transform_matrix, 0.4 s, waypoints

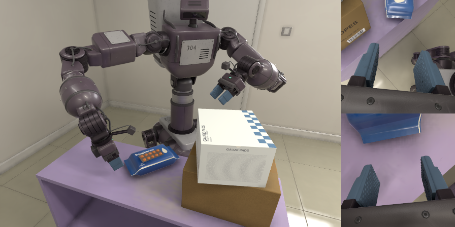R 506 -541 88, -2 29 -96, 100 5 -1, 60. L 515 -101 263, -7 -72 -69, -100 8 2, 52. Camera 1112 -604 559, -81 39 -44, 43 90 0
right matrix: -0.041 0.999 -0.024 0.506 0.955 0.046 0.294 -0.541 0.295 -0.011 -0.956 0.088; gripper: 0.060
left matrix: -0.037 -0.997 -0.069 0.515 -0.685 0.075 -0.724 -0.101 0.727 0.020 -0.686 0.263; gripper: 0.052

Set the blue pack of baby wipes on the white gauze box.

right matrix: -0.045 0.999 -0.021 0.506 0.959 0.049 0.278 -0.547 0.279 -0.008 -0.960 0.079
left matrix: -0.005 -1.000 -0.018 0.504 -0.832 0.015 -0.554 -0.165 0.554 0.012 -0.832 0.183
